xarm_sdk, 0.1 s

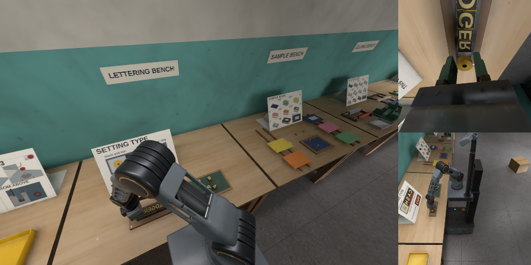R 349 304 74, -1 0 -100, -98 -18 1, 36. Base. Camera 16 132 792, 68 -31 -66, -42 -91 0
arm.set_servo_cartesian([349.2, 304.4, 73.8, 179.6, -0.2, -79.7])
arm.set_gripper_position(327)
base.move(0.0, 0.0, 0.0)

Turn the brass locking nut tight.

arm.set_servo_cartesian([349.1, 304.6, 73.7, 179.6, -0.2, -53.2])
